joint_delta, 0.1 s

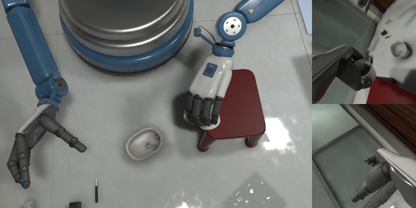R joints -3 17 -22 84 46 39 40, 726 -201 411, 82 57 8, 49 -76 43, 136, tips 21 -16 175, 30 148 177, 6 149 178, -18 150 173, -40 147 146. L joints 31 62 -81 116 -21 -37 58, 582 256 297, 43 14 -89, -69 68 -24, 69, tips 21 -22 177, 30 -113 178, 6 -112 178, -18 -106 173, -39 -108 155. Torso joints 16. Camera 839 87 1155, -32 1 -95, 9 100 -2

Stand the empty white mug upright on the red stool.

R500500499498500501501500t500500500 L518536494499575542548485t501472495i499520497m500509498r500500500l500500500 T501
